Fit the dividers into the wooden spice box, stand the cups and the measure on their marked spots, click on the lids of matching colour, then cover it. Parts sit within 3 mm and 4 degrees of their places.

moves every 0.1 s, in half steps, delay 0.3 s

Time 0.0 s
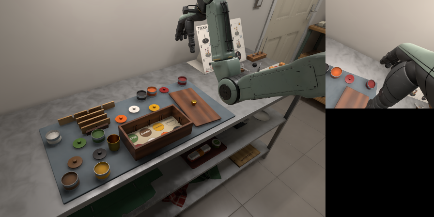C539 R529590483500600500464500593115t519487648i527625649m505626650r484626645e569601410

hold
B500500502
B501500508
B503500516
B504500524
R496500500 B505500532
B507500539
B508500545
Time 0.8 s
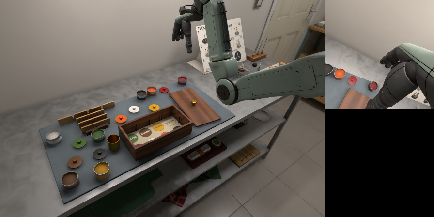C539 R523590481500600500461500592115t519487648i527625649m505626650r484626645e566601410

B508500550
R498502499 B509500555
B510501559
B511501563
B511501564
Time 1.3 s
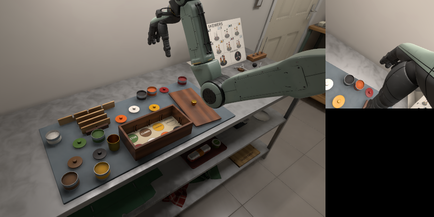C539 R500590469500600500448500585115t519487648i527625649m505626650r484626645e552601405

B511501565
B511501566
R501498498 B511501565
B510501563
B510501560
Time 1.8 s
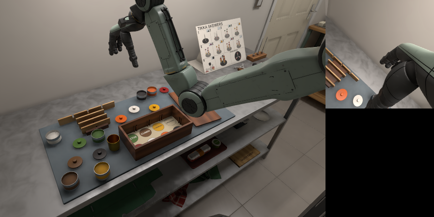C539 R462591439500600500427500568115t519487648i527625649m505626650r484626645e531601393

B510501556
B509501552
B508500546
R502500501 B507500540
B506500535
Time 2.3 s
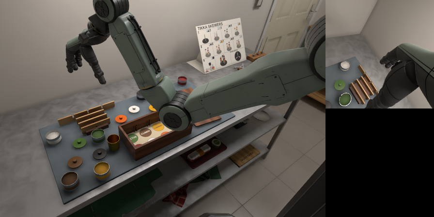C539 R437590406500600500413500550115t519487648i527625649m505626650r484626645e515601377

B504500528
R501498503 B503500520
B502500512
R502500504
hold
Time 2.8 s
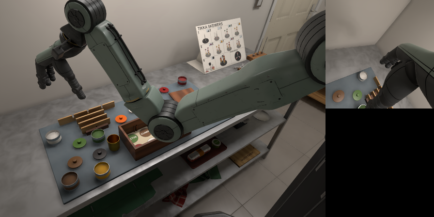C539 R426591385500600500407500537115t519487648i527625649m505626650r484626645e506601365

hold
hold
hold
hold
Ri501500500r500497500
